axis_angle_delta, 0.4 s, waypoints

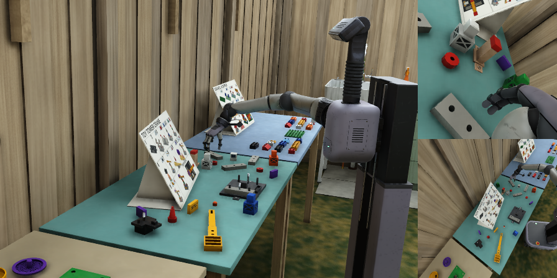R 494 -504 43, 0 0 -100, 87 49 0, 53, tips 13 7 105, 19 72 105, 5 72 105, -9 34 55. Base. Camera 743 1694 651, -10 -96 -25, -100 9 4

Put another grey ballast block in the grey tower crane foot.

position: 0.1 0.0 -2.9; gripper: 3.9; thumb: 0.0 0.6 0.0; index: 0.0 -0.9 0.0; middle: 0.0 -0.9 0.0; ring: 0.0 0.0 0.0
base: 0.0 0.0 0.0
